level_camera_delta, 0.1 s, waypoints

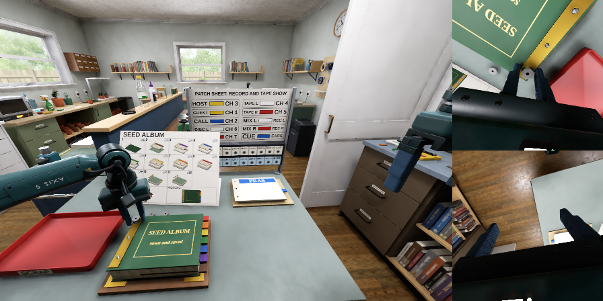R 352 169 224, 0 100 0, -100 0 -4, 110. L -273 389 340, 1 100 1, -90 1 -43, 26. Base. Camera 474, 0 43 90, 100 0 0

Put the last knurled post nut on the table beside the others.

R500500500 L500501500501587500500 B500500500
